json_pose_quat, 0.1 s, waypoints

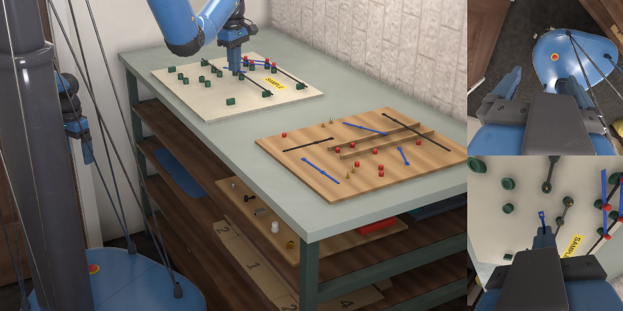R 556 -80 843, 0 0 -100, 100 -1 0, 4. L 151 216 628, 0 0 -100, 0 -100 0, 94. Base. Camera -894 -1244 1508, 69 56 -46, 62 -79 -4
{"right": {"position": [0.556, -0.080, 0.843], "rotation": [0.000, 0.709, 0.705, -0.003], "gripper": 0.004}, "left": {"position": [0.151, 0.216, 0.628], "rotation": [0.000, -1.000, 0.000, 0.000], "gripper": 0.094}, "base": [0.000, 0.000, 0.000]}

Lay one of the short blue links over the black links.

{"right": {"position": [0.589, -0.023, 0.844], "rotation": [-0.001, 0.642, 0.767, 0.001], "gripper": 0.000}, "left": {"position": [0.150, 0.216, 0.628]}}
